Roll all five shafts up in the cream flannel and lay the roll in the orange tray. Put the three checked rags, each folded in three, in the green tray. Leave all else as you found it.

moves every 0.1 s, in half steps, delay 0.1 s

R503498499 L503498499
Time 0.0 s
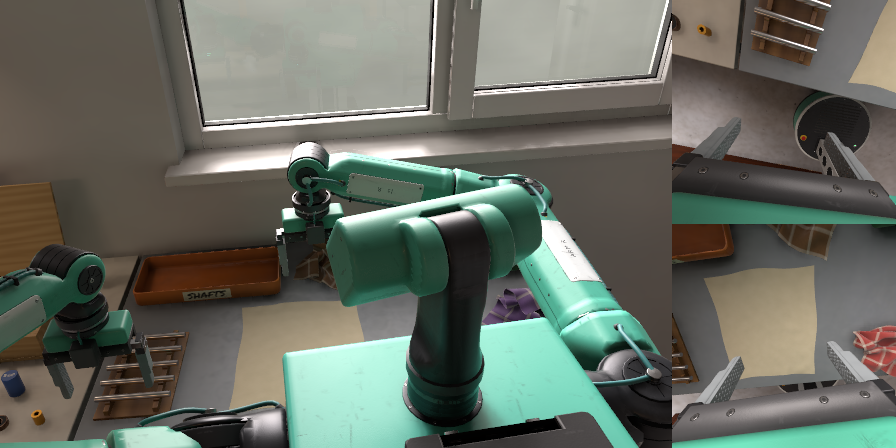C531 R484661472500600501599500513110e574626462 L406663401500600499599500514110e373601315

R501498496
R500498494497500501500
R495500488494500504500e500500500
R492502480491502508500e506500500
R488500471488502511500e508502501
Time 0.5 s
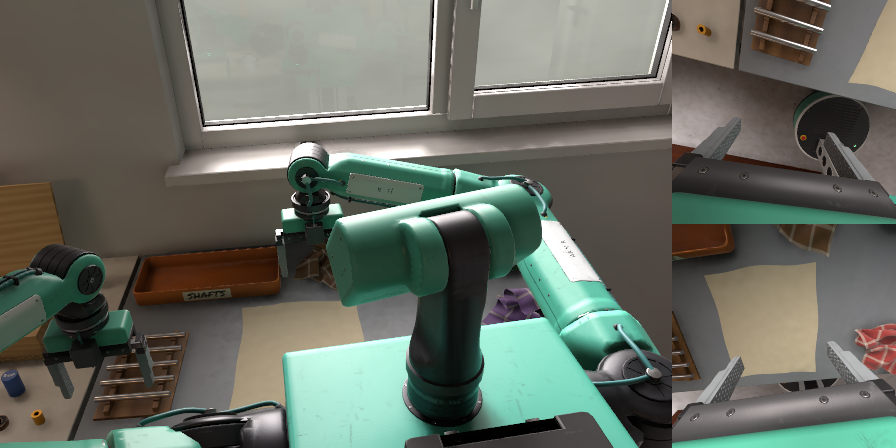C531 R483661471499600498599501513110e574626462 L406663401500600499599500514110e373601315

R484500464483502513500e508500501
R480498456478504516500e508498501
R479496449473506519500e516502501
R476492444470508522500e518504502
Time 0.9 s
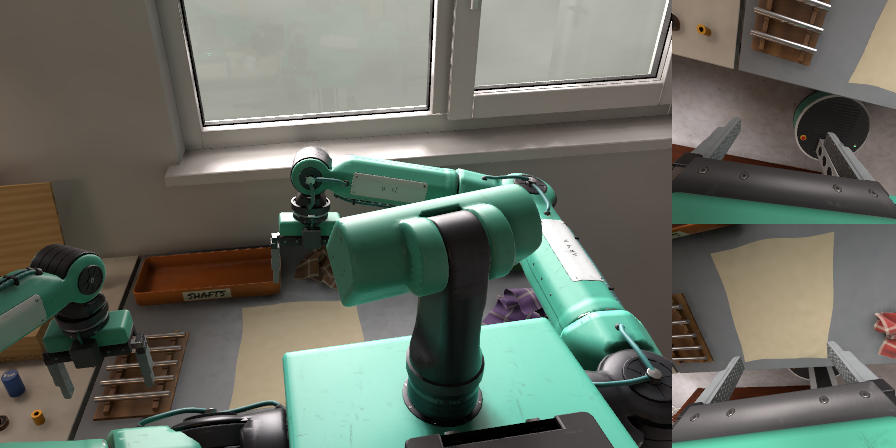C531 R479662463489598486599513510110e576625462 L406663401500600499599500514110e373601315

R474486437465510523500e516500501
R471476432459514523500e515496500
R469466431455518523500e516500501
R469458431450522524500e523500501
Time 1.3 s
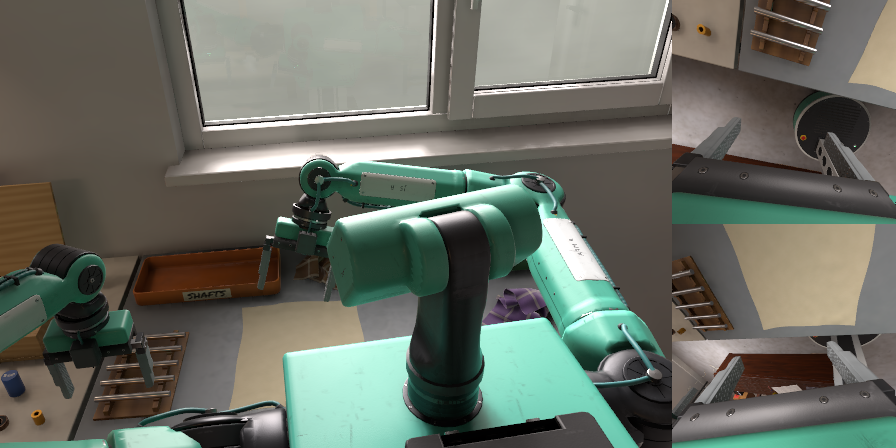C531 R473659450471589464595530497110e580625462 L406663401500600499599500514110e373601315

R468446435447526523500e523502501
R467432445441532521500e521500500
R465422457435538519500e525502500
R464412474428544515500e525502500
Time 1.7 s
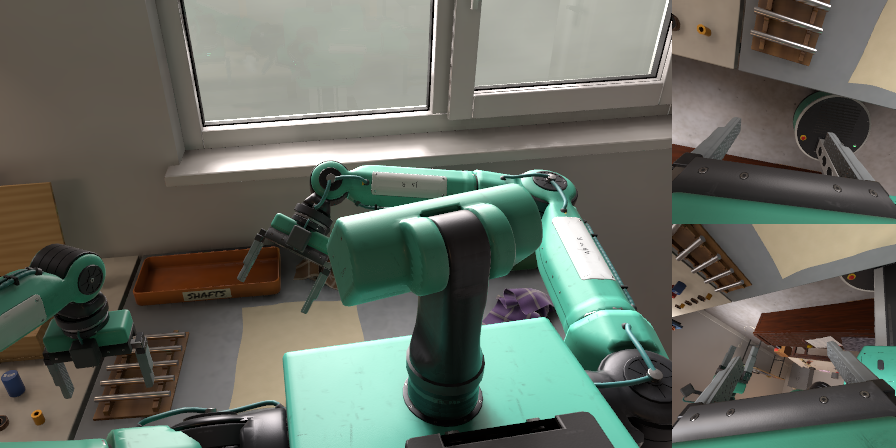C531 R465648437448563442586538465110e585624462 L406663401500600499599500514110e373601315

R464402495423548511500e530500499
R467400519420554508500e532498498
R472408541415556504500e532502498
R479418565412558499500e530500497
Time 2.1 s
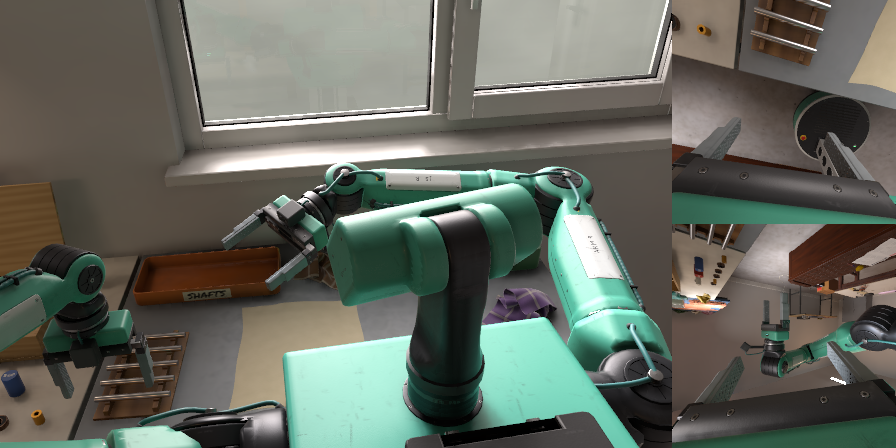C531 R457628436422523442562512422110e592623462 L406663401500600499599500514110e373601315

R486434584411558495500e528498496
R496454597408560492500e533500496
R509480604407560489500e535498495
R523504606407560487500e533498494
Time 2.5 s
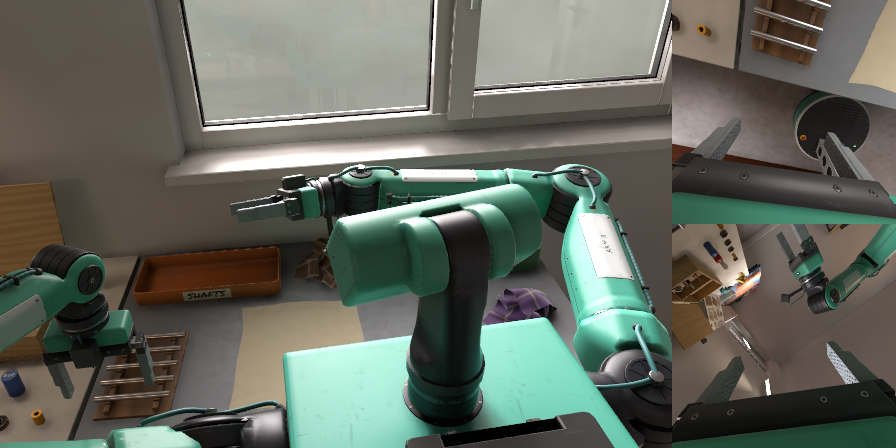C531 R453614453403496476523453415110e599622461 L406663401500600499599500514110e373601315

R534530603408558485500e532498493
R546554592409558481500e530496493
R559572578412558478500e530496493
R571588560416556475500e528494492
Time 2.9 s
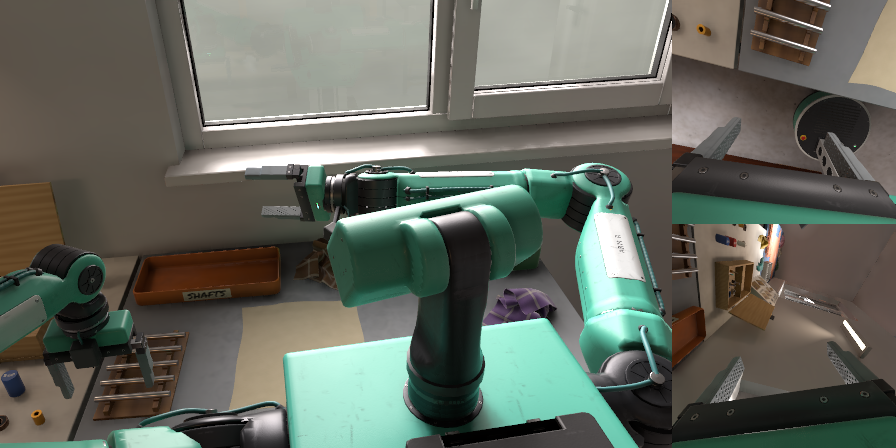C531 R460620475402505521487408464110e606621459 L406663401500600499599500514110e373601315

R581596541418554474500e530492491
R588600520423552471500e526494491
R594600501430550469500
R598596481435548467500
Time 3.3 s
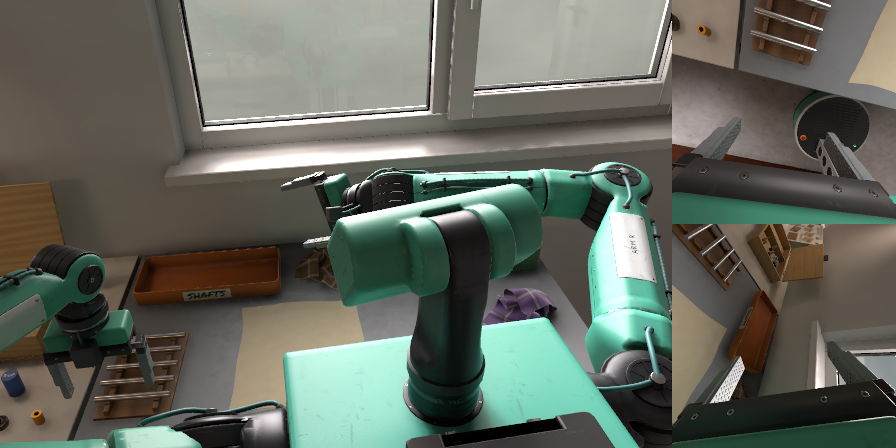C531 R477641485421543543469411533110e613620457 L406663401500600499599500514110e373601315

R601588467439546466500
R603576455444542465500
R601564446448536465500e517500493
R596552443455532465500e516504495
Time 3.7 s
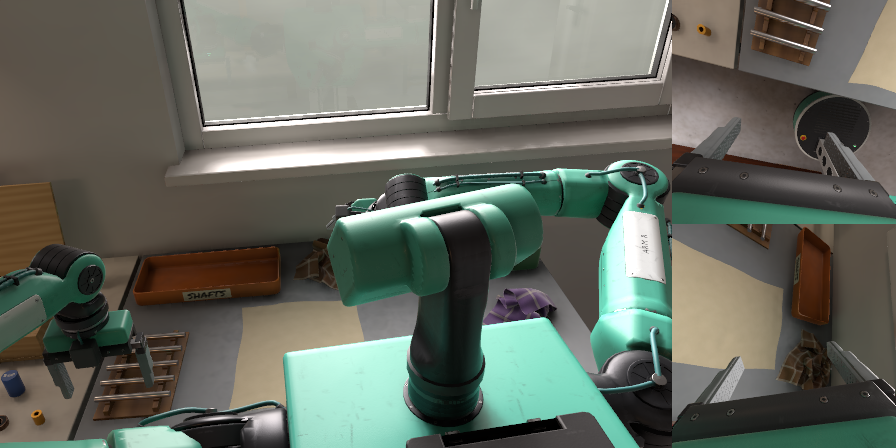C531 R498660479450578537472444578110e619618455 L406663401500600499599500514110e373601315

R592542443460528466500
R583530443466526468500
R574520446472522470500
R566512452475516473500
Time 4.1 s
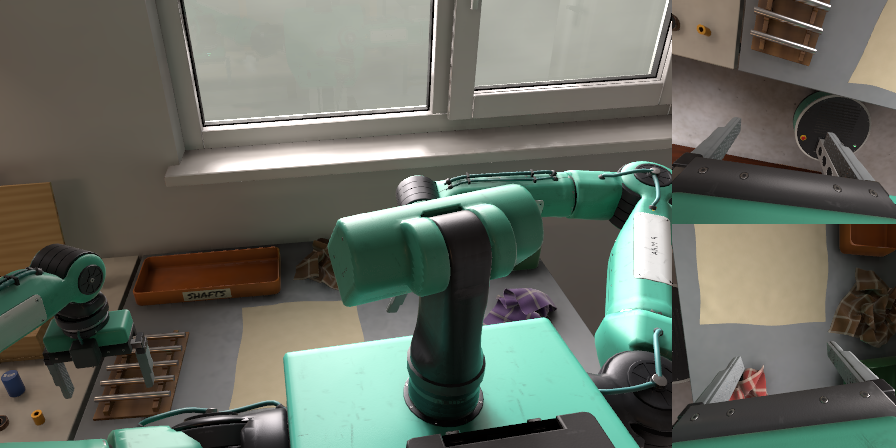C531 R518670466477596518482477596110e623618453 L406663401500600499599500514110e373601315

R555508459478514476500e509504499
R546504467483512480500e504504499
R536502474488508486500e503502499
R523500480492504491500e503502499
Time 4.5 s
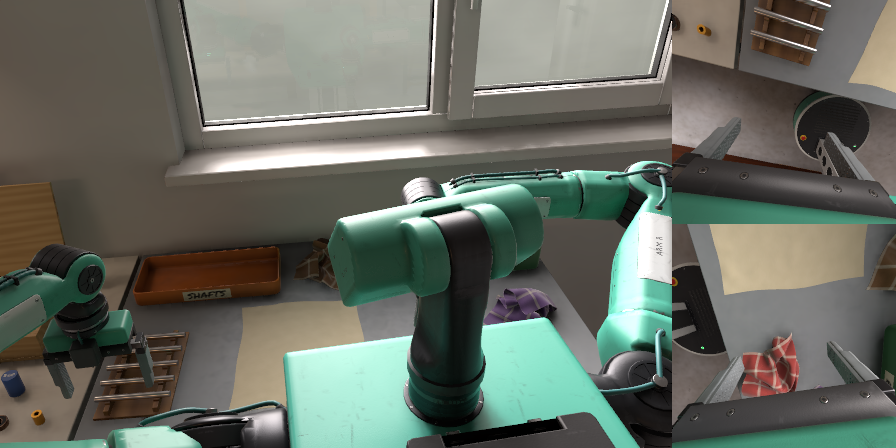C531 R530672457495600504491496600110e625617452 L406663401500600499599500514110e372601315

R514498490496502494500
R506498496
hold
hold
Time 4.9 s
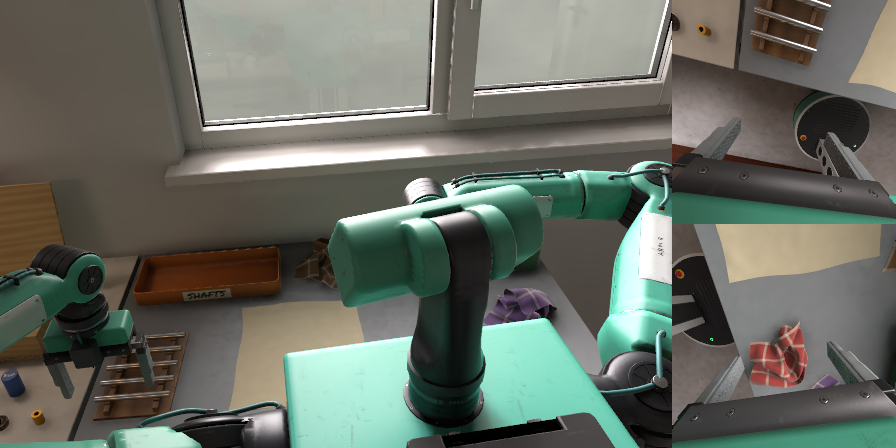C531 R533672455500600500493500600110e625617452 L406663401500600499599500514110e373601315

hold
hold
hold
R505498497
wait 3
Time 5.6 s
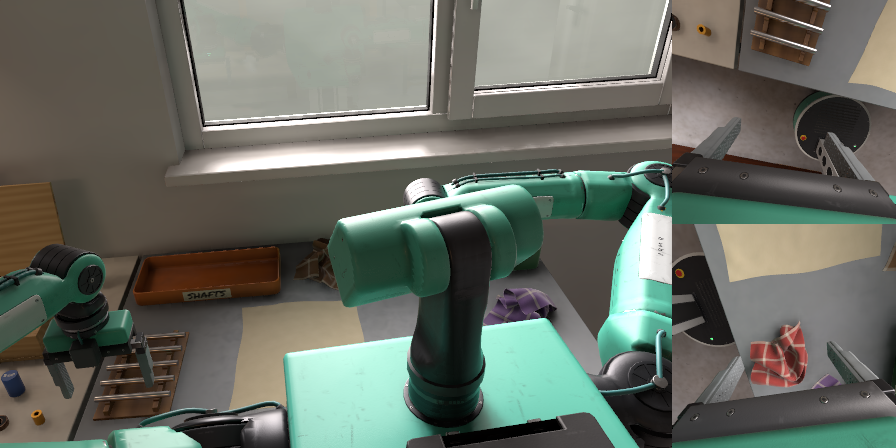C531 R533672454500600500493500600110e626617451 L406663401500600499599500514110e373601315

L499498504500508500496
L496498511500516500489
L494500519500524500500
L493500523502530501494
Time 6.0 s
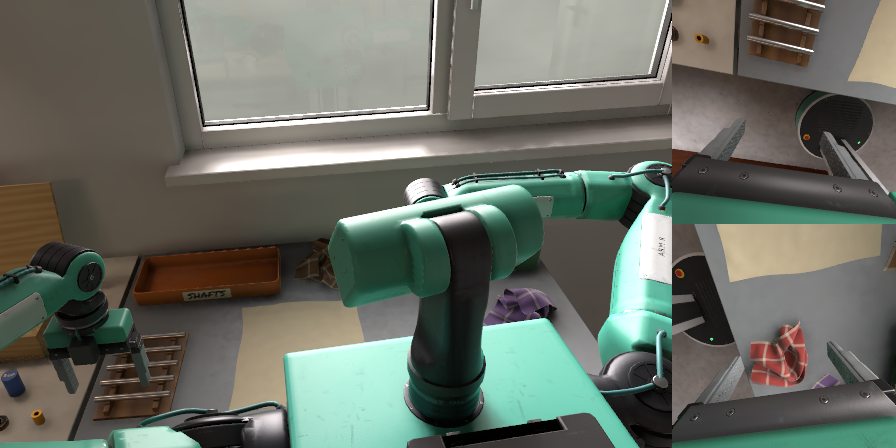C531 R533672454500600500493500600110e626617451 L405663403500600499600500506099e371602316

L494502525502532501500
L492502525500534500493
L493502523500534500500
L493504523502532501494
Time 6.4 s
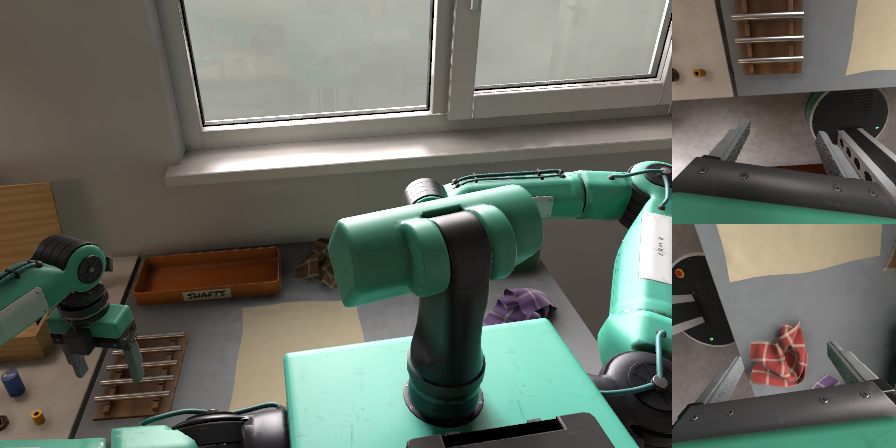C531 R533672454500600500493500600110e626617451 L403664409501600500598499481086e367609323

L495504523501534503500
L493506521499534502493
L493508521500532500500
L493506521500532500494
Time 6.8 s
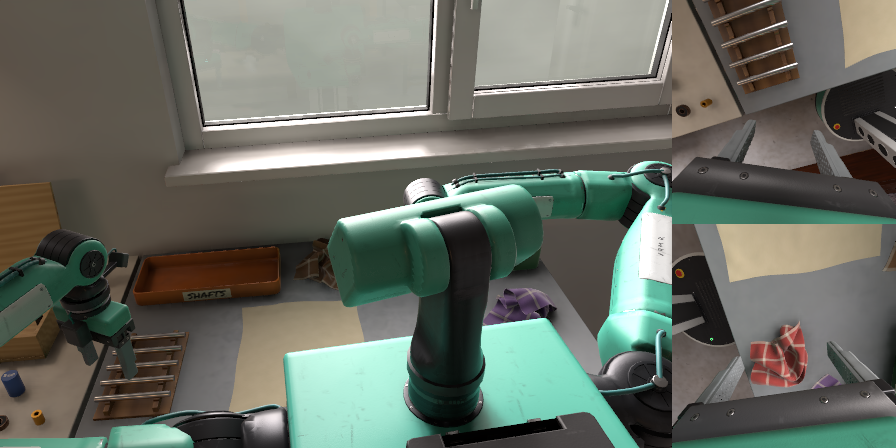C531 R533672454500600500493500600110e626617451 L401666414500600499590500456073e364616329

L493506521502534501500
L494508519502534501494
L495510517500534500500
L495510517500534500495
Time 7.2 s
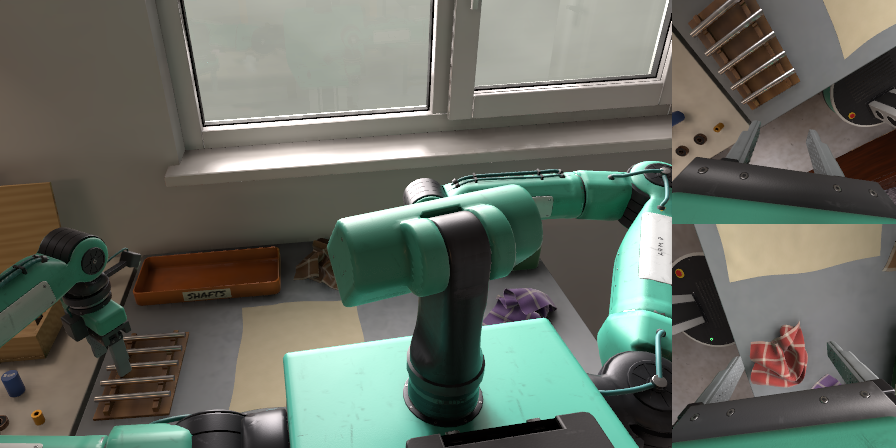C531 R533672454500600500493500600110e626617451 L400668419500600500576500435061e362620334

L494510519502534501500
L494512519502532501494
L495512517502532501500
L495512515502534501494
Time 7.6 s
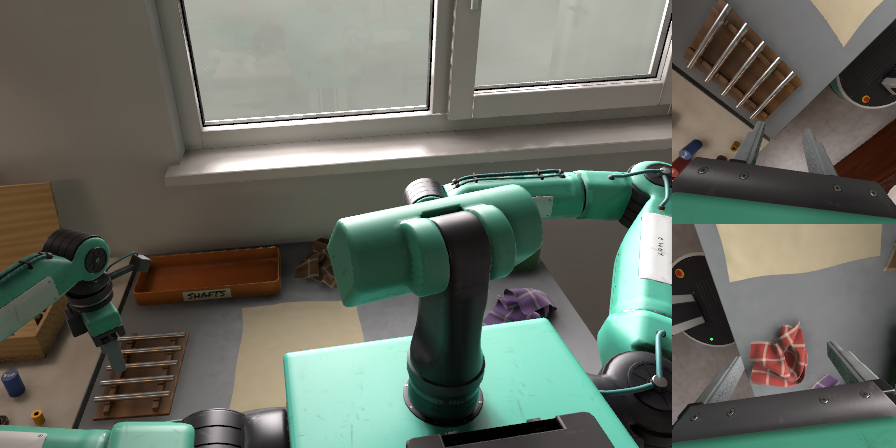C531 R533672454500600500493500600110e626617451 L398671424500600500557500418050e363616337

L495516515499534502500
L497522516499532502495
L498530514500534500500
L496534513502534501495
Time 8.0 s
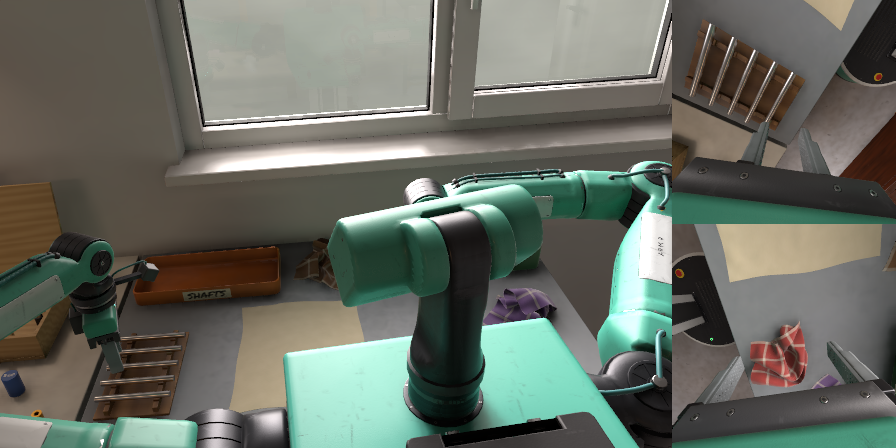C531 R533672454500600500493500600110e626617451 L397676428500600499534500406039e363613341

L494538513502532501500
L496542511500532500500
L497534510500526500500
L498522506502518501500
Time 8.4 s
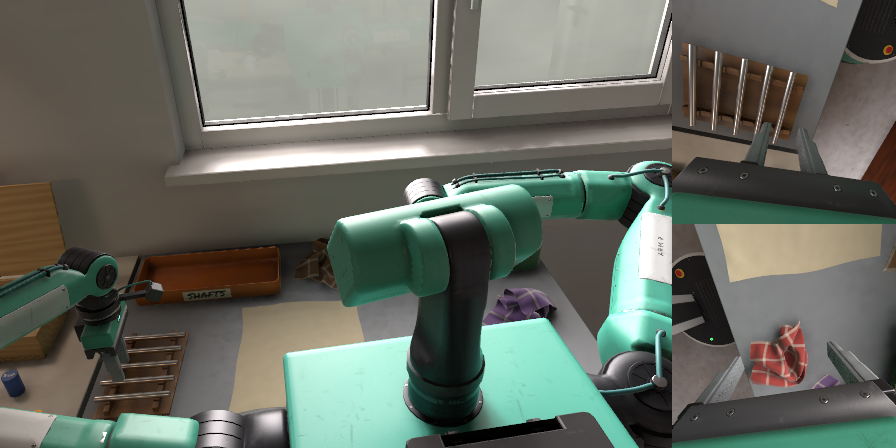C531 R533672454500600500493500600110e626617451 L396685431500600499510499400034e363613345

L501510503502510501500
L503502499500502500497
L501498498500500500497
hold
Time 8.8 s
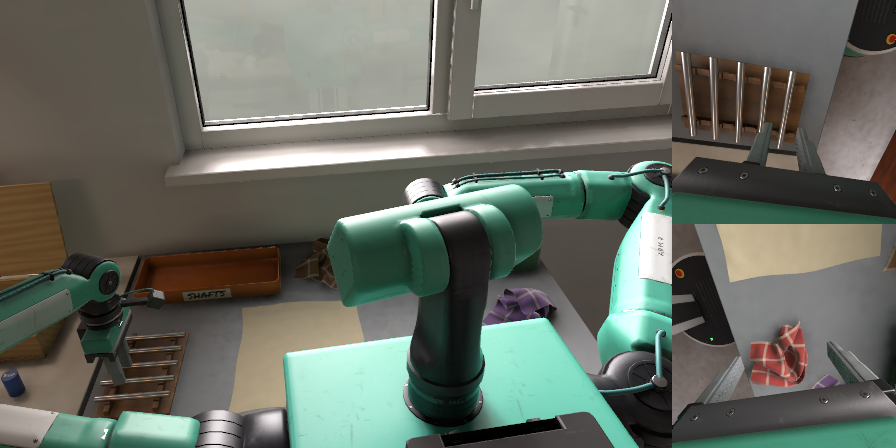C531 R533672454500600500493500600110e626617451 L396687432500600500503500400031e363613346

hold
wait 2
L503496497
L505494497
hold
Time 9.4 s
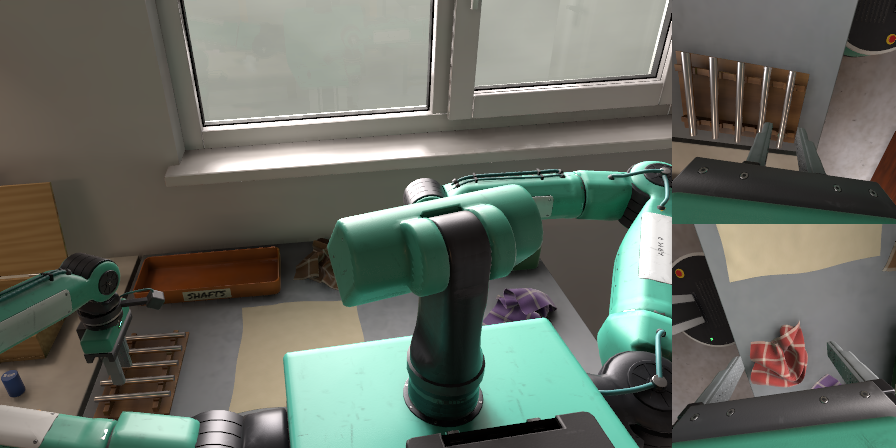C531 R533672454500600500493500600110e626617451 L396687431500600500503500400031e363613346

L503496497
hold
hold
L503510497500498500500
L503524497502496501500
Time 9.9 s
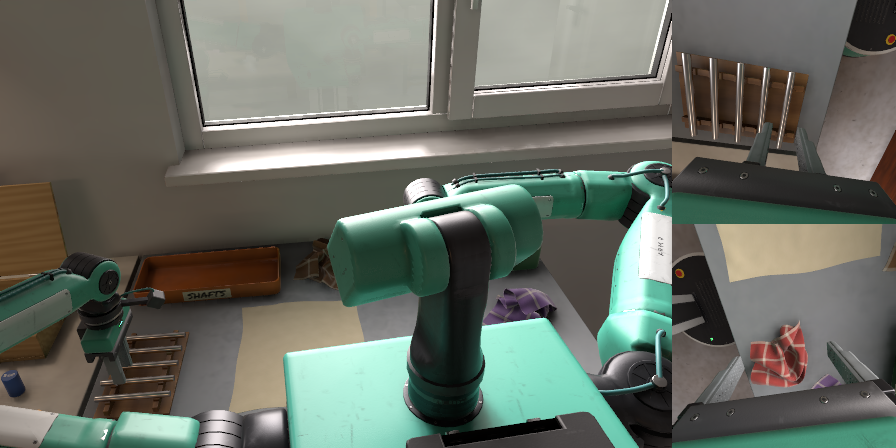C531 R533672454500600500493500600110e626617451 L396687431500600500503500400031e363613346

L503534497
L504540495500498500500
L504540495
L503536499
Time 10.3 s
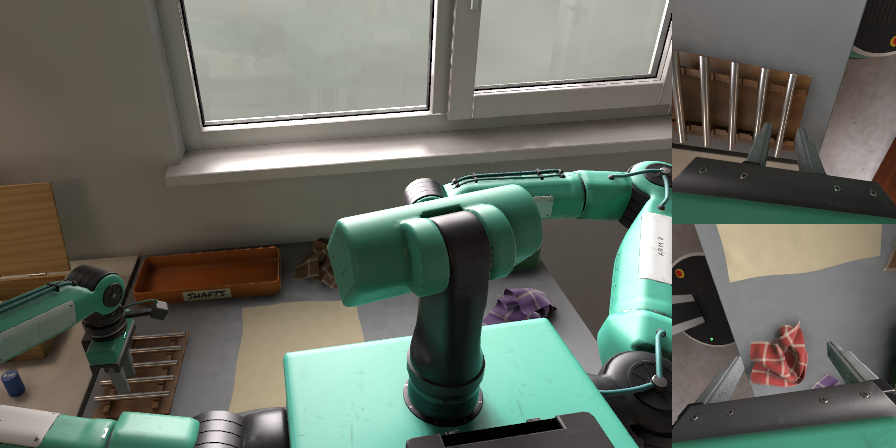C531 R533672454500600500493500600110e626617451 L396694431500600500505500400031e363615347

L503530499
L501526498
L501520498
L501512498
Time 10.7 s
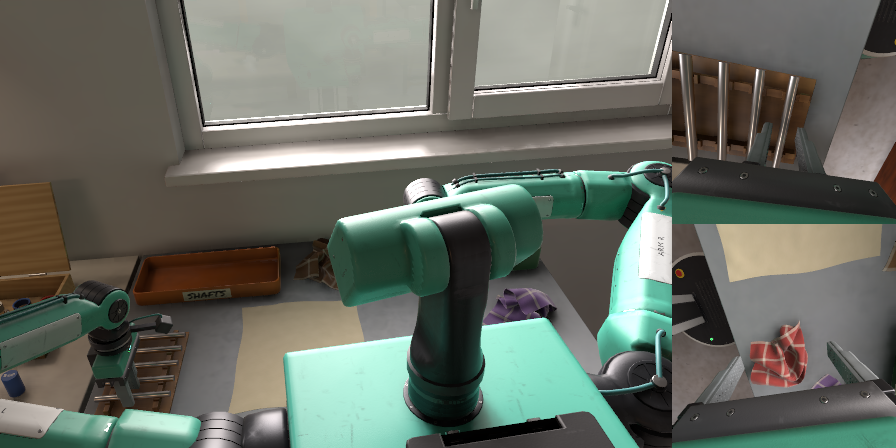C531 R533672454500600500493500600110e626617451 L396702431500600500506500400031e363615349

hold
hold
hold
L503498499500498500484
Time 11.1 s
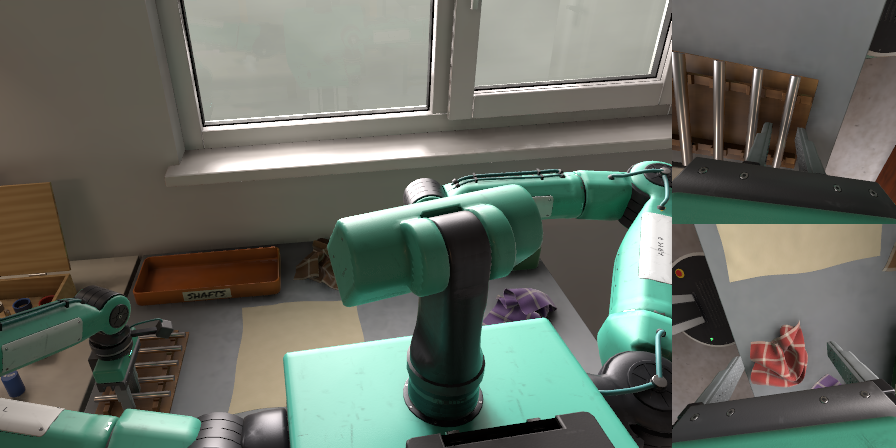C531 R533672454500600500493500600110e626617451 L396703431500600500506500400031e363615350

hold
hold
hold
L501496498501500503485
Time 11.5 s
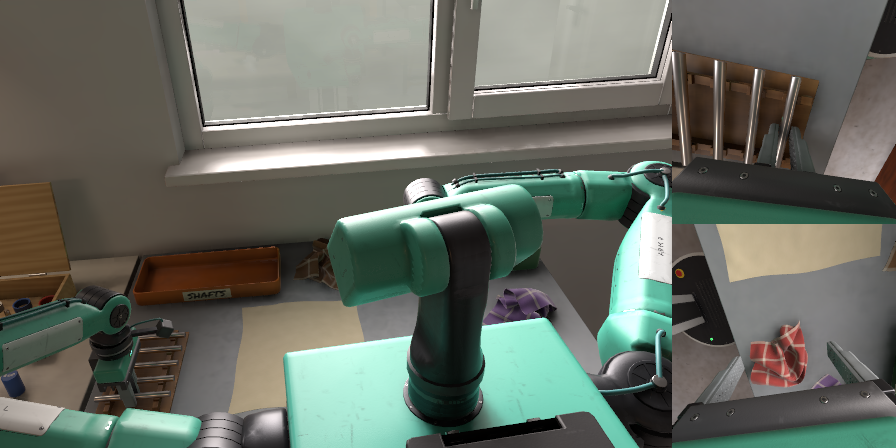C531 R533672454500600500493500600110e626617451 L396704431500600500507500400015e363615350

hold
L503498497500500500500
hold
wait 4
L501482496
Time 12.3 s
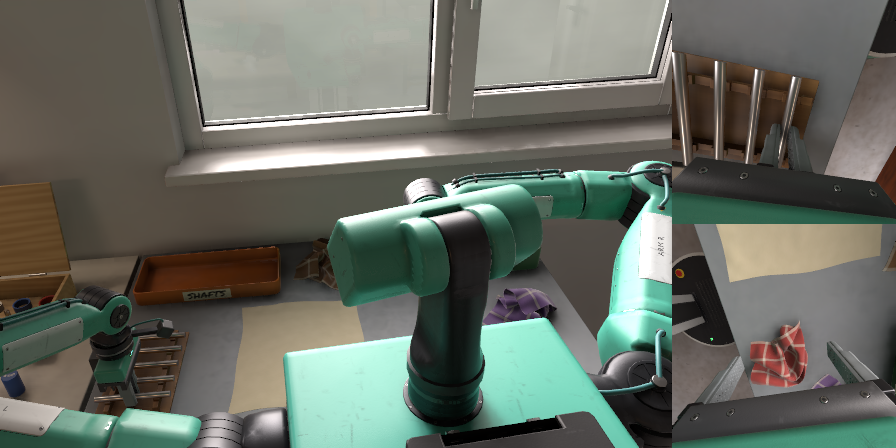C531 R533672454500600500493500600110e626617451 L396703431500600500506500400011e363615350

L503468497
L513458500
L527456507
L554460515
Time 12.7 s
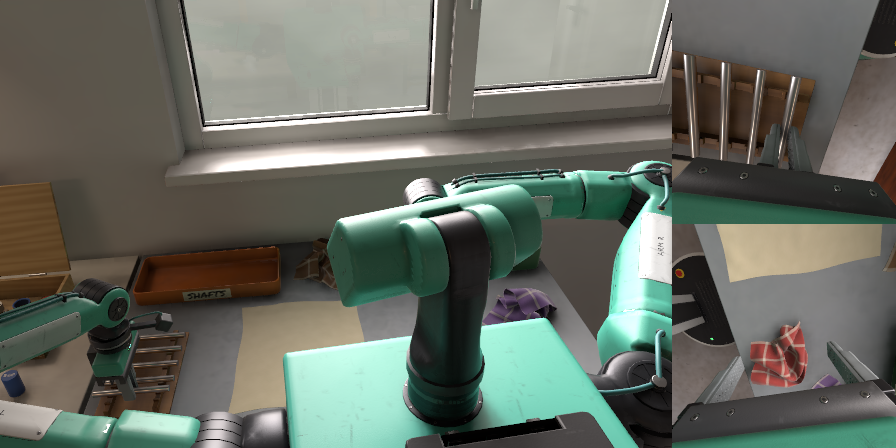C531 R533672454500600500493500600110e626617451 L397698431500600500507500400011e363614349

L579470523
L588482526
L589490531
R501498498 L586494534
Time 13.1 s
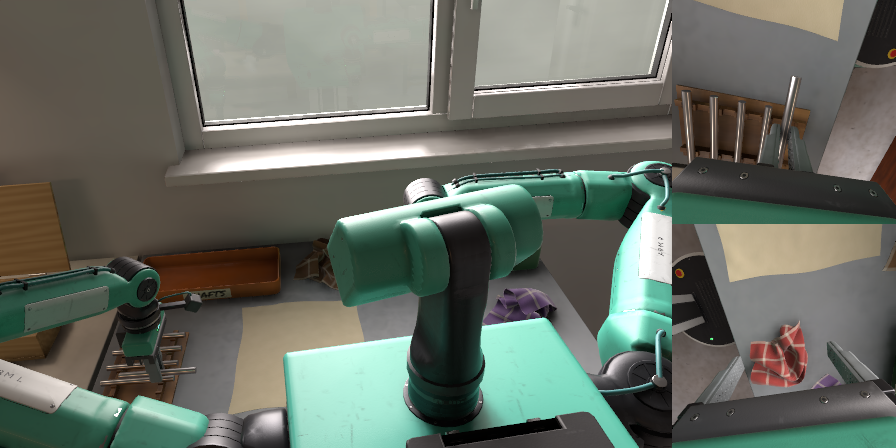C531 R533672455500600500493500600110e626617451 L412692435499600500507500400011e368601361

L587498536
L588500541
L587500544503502499500
L586500546
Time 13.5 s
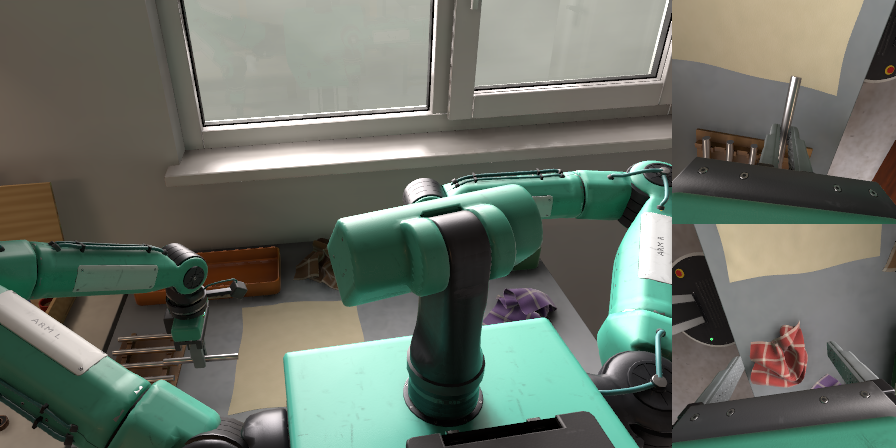C531 R533672455500600500493500600110e626617451 L430692443499600500507500400011e379591381

L586502546e554494587
L581504541e542516579
L578504540e538522571
L571506535e538520565
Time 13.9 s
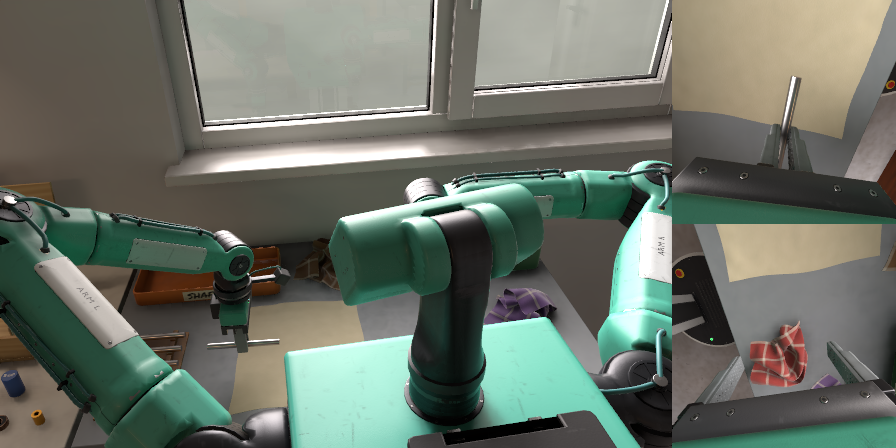C531 R533672455500600500493500600110e626617451 L449694453499600500506500400011e390590398

L565506527e537518556
L557510518e525532548
L551514512e509552543
L542528507e500568540
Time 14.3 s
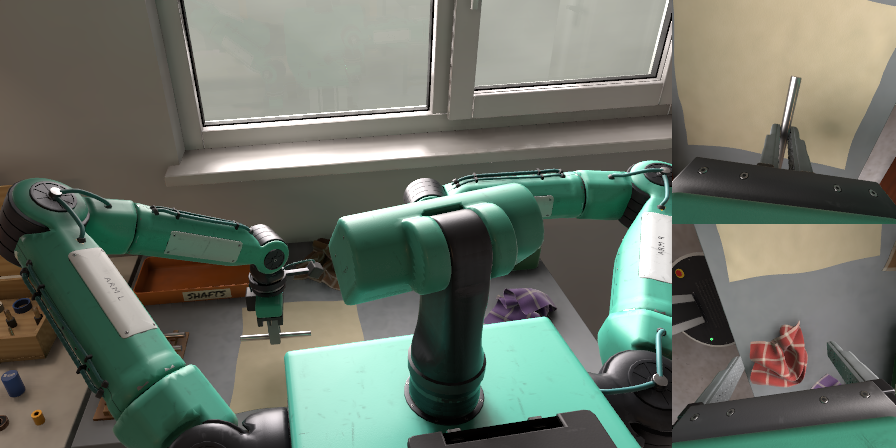C531 R533672455500600500493500600110e626617451 L463696459499600500506500400011e398594410

L531538502e497568535
L517526499e498544520
hold
hold
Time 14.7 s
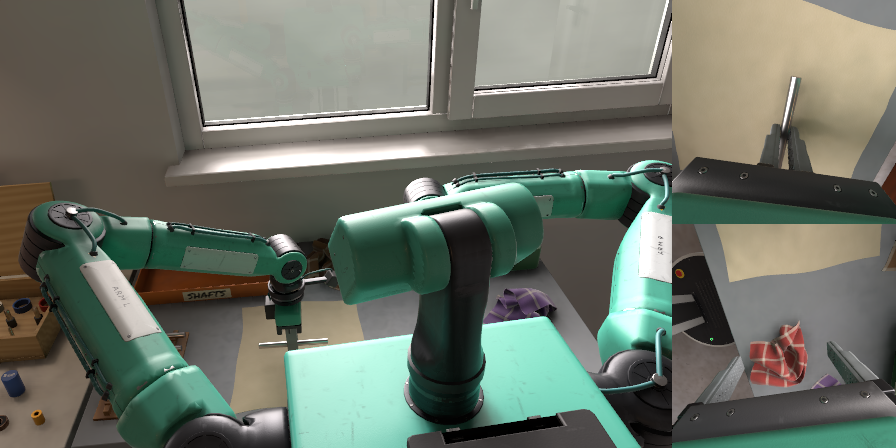C531 R533672455500600500493500600110e626617451 L470702460500600500506500400011e397606417

hold
hold
hold
L501498498
L501500498
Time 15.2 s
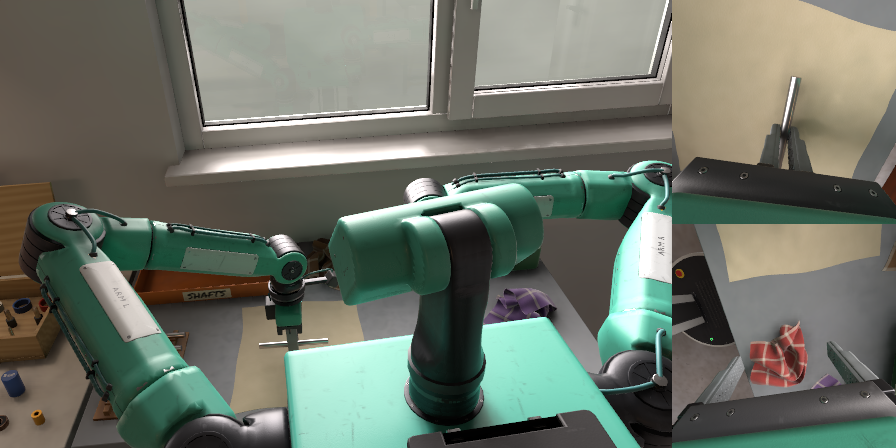C531 R533672455500600500493500600110e626617451 L470702460500600501506501400011e397606417

L499500497
hold
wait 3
L501500498
hold
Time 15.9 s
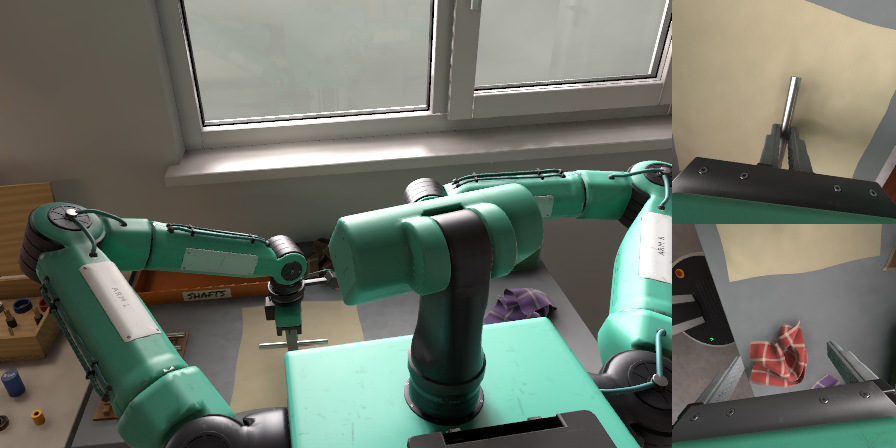C531 R533672455500600500493500600110e626617451 L470702460500600501506501400011e397606417

L501502498
hold
L501500498
hold
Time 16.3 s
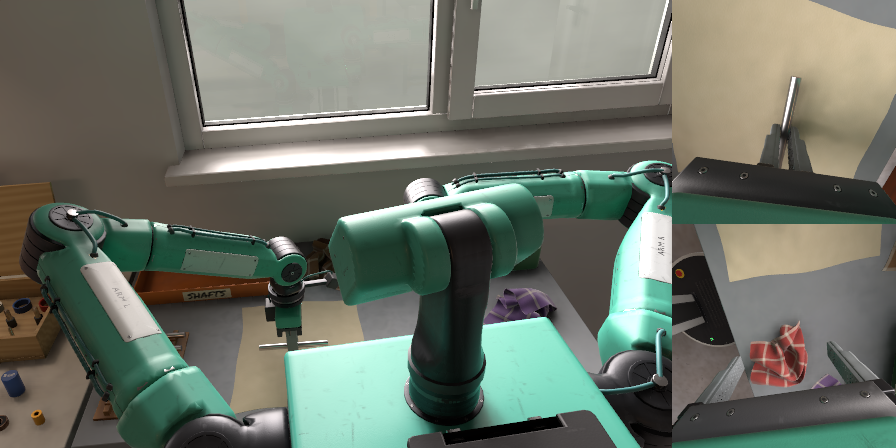C531 R533672455500600500493500600110e626617451 L470703460500600501506501400011e397607417

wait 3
R501500498 L501498498
R501502498 L501500498
R501504498 L501502498
R501504498e500510500 L501504498e500508500
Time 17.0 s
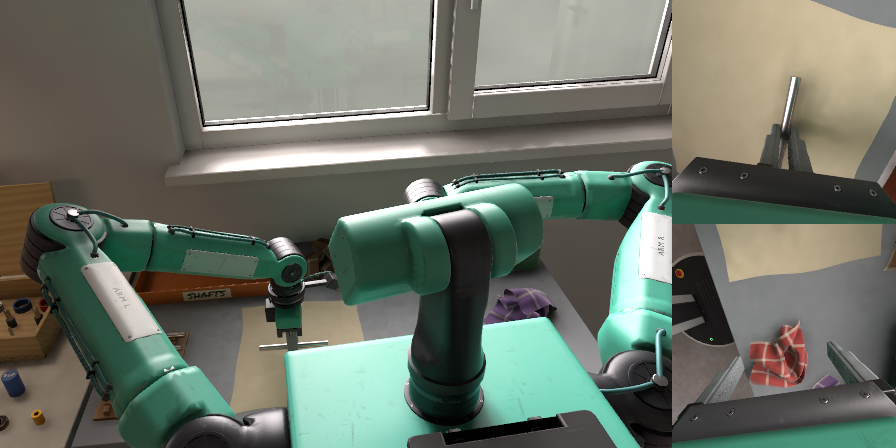C531 R533673455500600500493500600110e626617451 L470704460500600501505501400011e397607417

R501504498 L501506498
R501506498 L501506498
R501506498e499510502 L501504498e500510500
R501508498e497516501 L501506498
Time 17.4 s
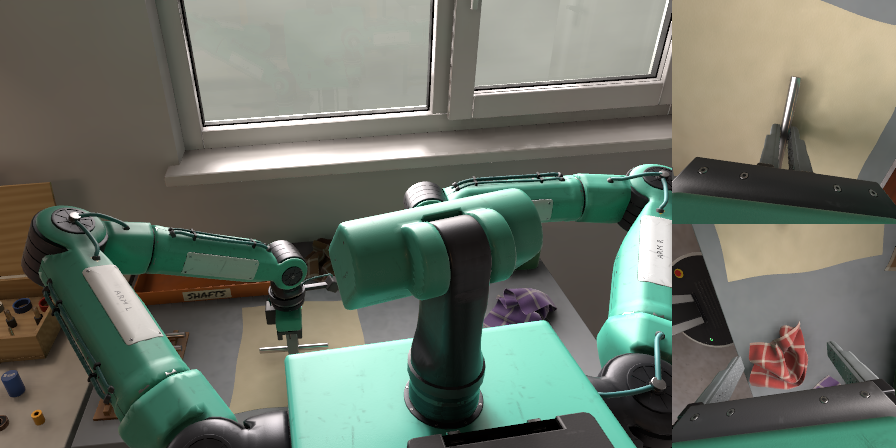C531 R533674455500600500493500600110e626619451 L470705460500600501506501400011e398608417

R501508498 L501506498
R501508498e499510502 L501506498e500510500
R501508498e500510500 L501508498
R501506498e496510501 L501506498
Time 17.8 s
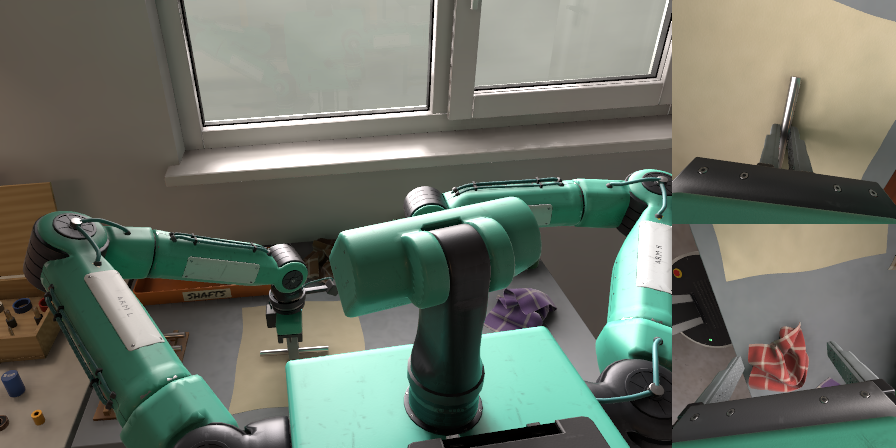C531 R533677455500600500493500600110e626621451 L470708459500600501506501400011e397610417

R501498498e497502501 L501498498
hold
hold
hold
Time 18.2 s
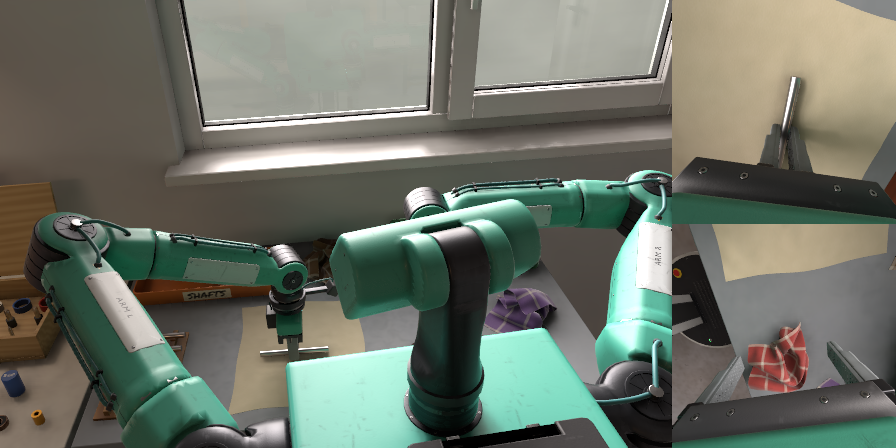C531 R533677455500600500493500600110e626621451 L470708460500600501506501400011e397611417

hold
L501498498500500500510
L501498498500500500508
hold
L499498497
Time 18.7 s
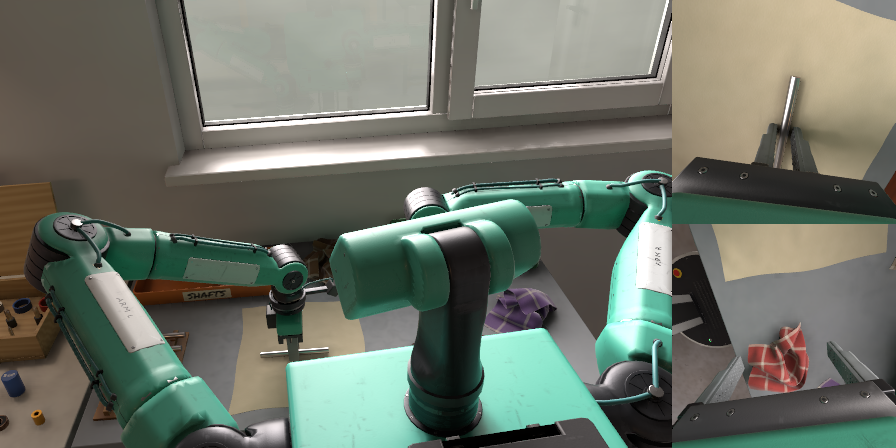C531 R533677455500600500493500600110e626622451 L470708460500600500506500400019e398611417

hold
hold
hold
hold
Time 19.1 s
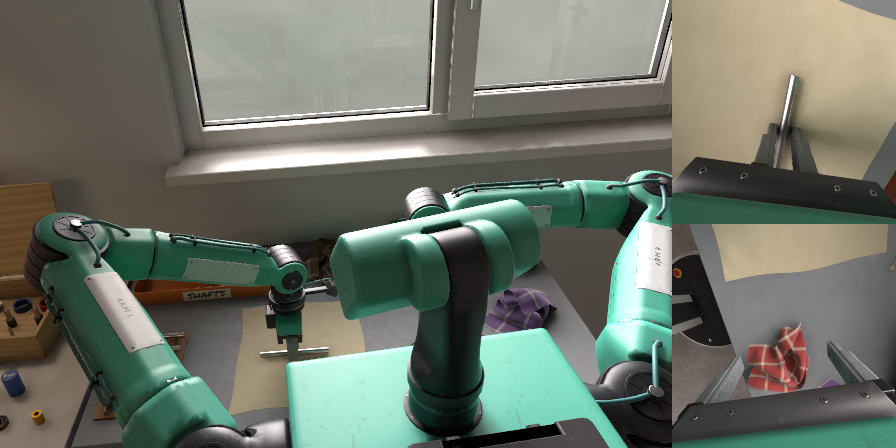C531 R533677455500600500493500600110e626622451 L470708459500600500506500400019e397611417

L503490499
L502480501
L501468498
L499456497500500500503
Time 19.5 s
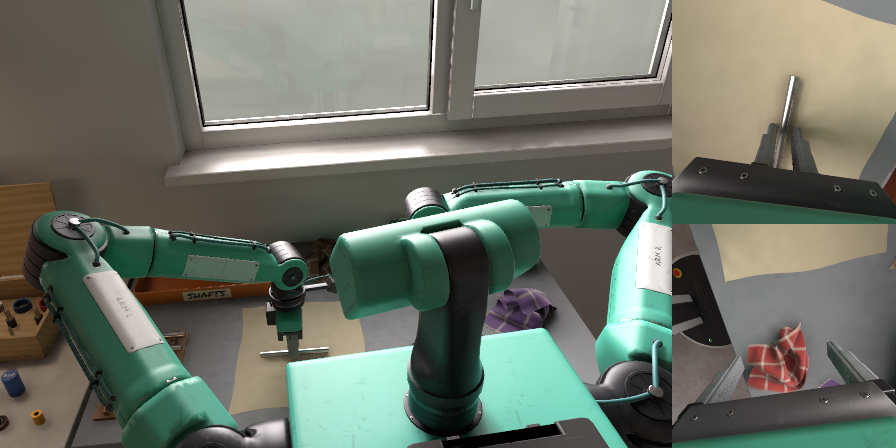C531 R533677455500600500493500600110e626622451 L470705460500600501505501400019e397610417

L491446495
L482438492500500500505
L472430489e472482462
L464424488500500500503
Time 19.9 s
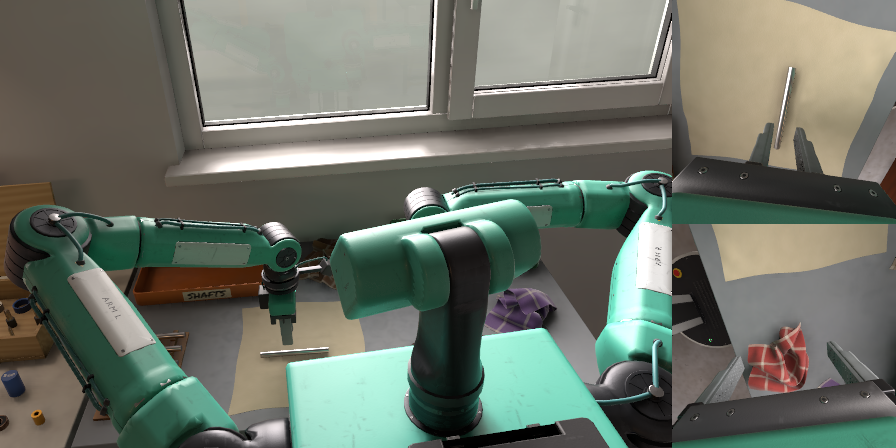C531 R533677455500600500493500600110e626622451 L467693459500600501505501400027e395604412

L466434487
L474450490
L487474494
L497490497
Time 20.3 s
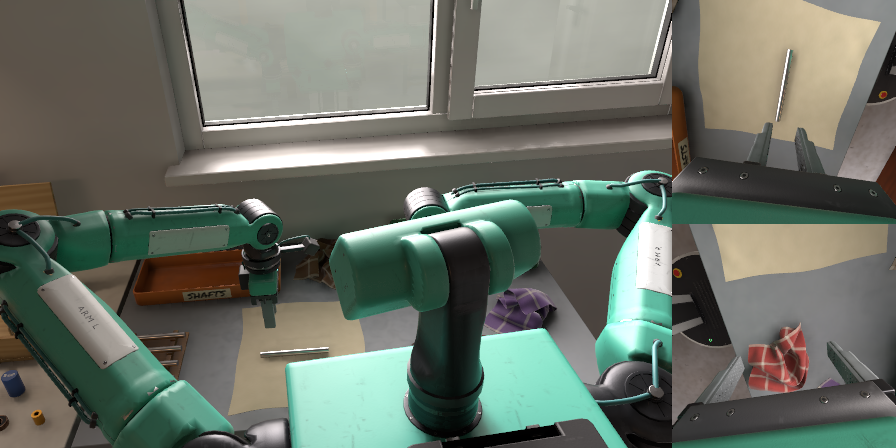C531 R533677454500600500493500600110e626622451 L461680457500600501505501400030e389601402

hold
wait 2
L498498499
L492496499502498501500
L484494499501498503500
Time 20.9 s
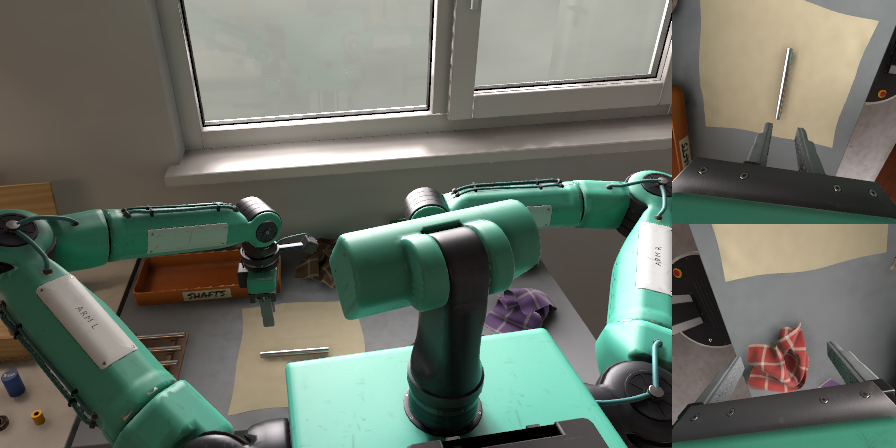C531 R533677455500600500493500600110e626622451 L460680457500600501505501400030e389600402

L475490500501496504500
L468488500503496505500e495490484
L460486500504494506500e493484477
L452482499504492508500e492482472
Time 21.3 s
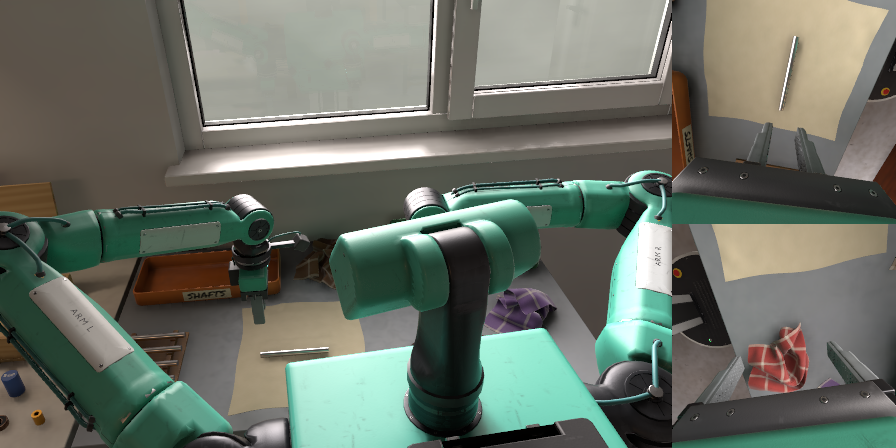C531 R533677455500600500493500600110e626622451 L455678458497600502508502400030e387599398

L444478499504492508500e489484467
L438476497503492509500e487484462
L430474495505490510500e486482458
L425474491505488510500e486482453
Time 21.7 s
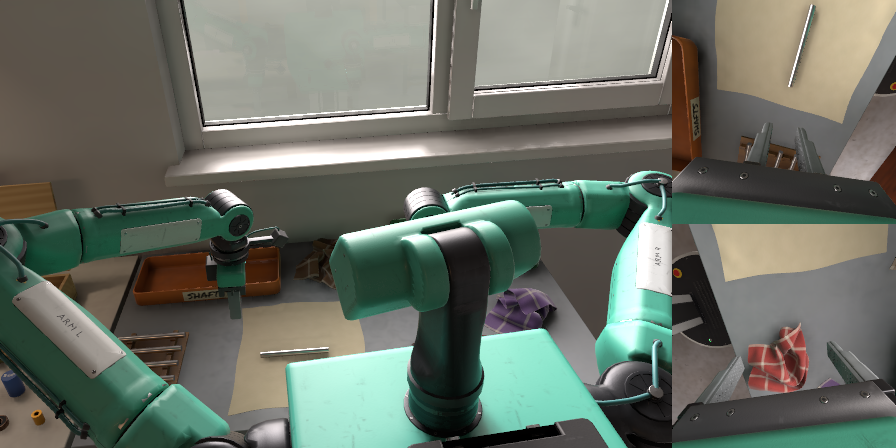C531 R533677455500600500493500600110e626622451 L443674458492600505514506401030e384595391

L420472487505488510500e484484446
L416470481503488509500e483486442
L413470476504486508500e482490440
L412470472504484508500e482494438
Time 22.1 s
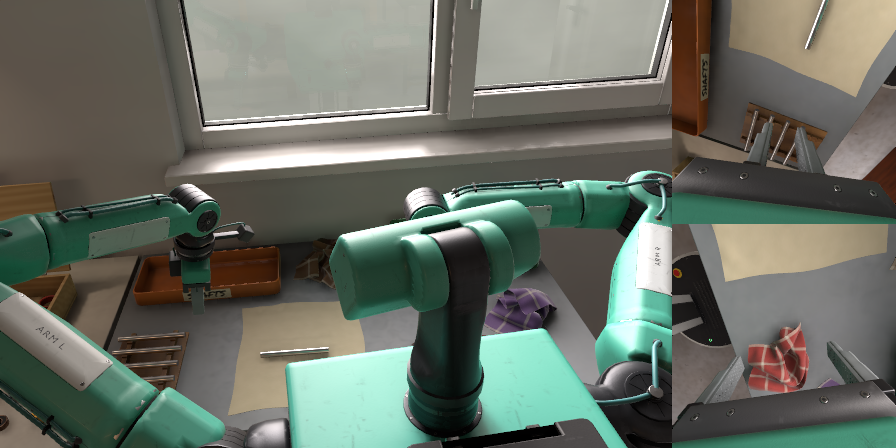C531 R533677455500600500493500600110e626622451 L425669456485599507522510403030e380592378

L412474468504486508500e483498436
L414476462504486506500e484502432
L415480458503484503500e484508432
L418484453501484503500e483514434
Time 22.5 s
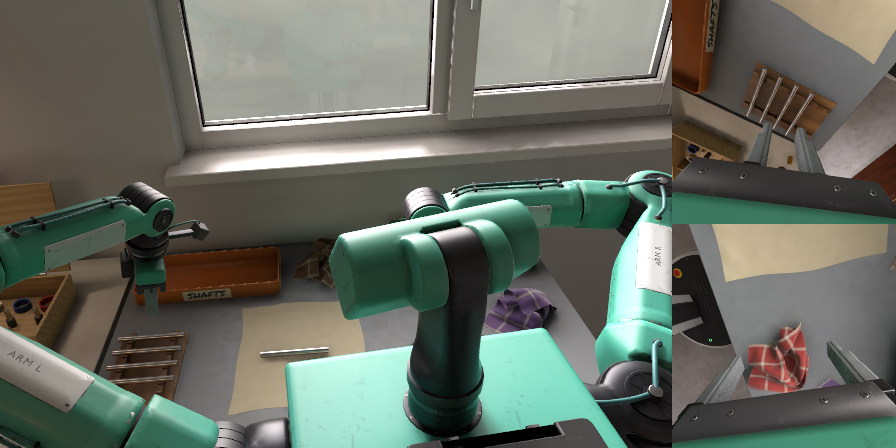C531 R533677455500600500493500600110e626622451 L406663449480598509532515406030e375592362

L423490450502486501500e483520436
L430496450500488500500e482526438
L434504450501488498500e485532443
L442512450499490496500e484538445
